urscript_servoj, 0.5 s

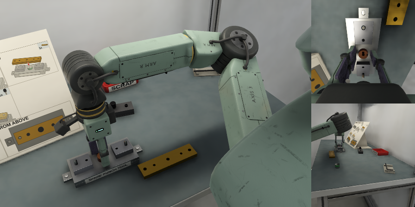R joints 41 110 -72 120 -64 95 1, 577 155 41, 0 -1 -100, -99 15 0, 40. Torso joints 573. Base. Camera 113 305 587, 63 -44 -64, -58 -81 -2
servoj([0.7192, 1.9227, -1.2652, 2.0915, -1.1175, 1.6496, 0.0219])
rq_move(170)
set_torso([0.573])
set_base([0.000, 0.000, 0.0000])

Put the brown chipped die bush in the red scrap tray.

servoj([0.7194, 1.9221, -1.2659, 2.0929, -1.1187, 1.6483, 0.0227])
rq_move(255)
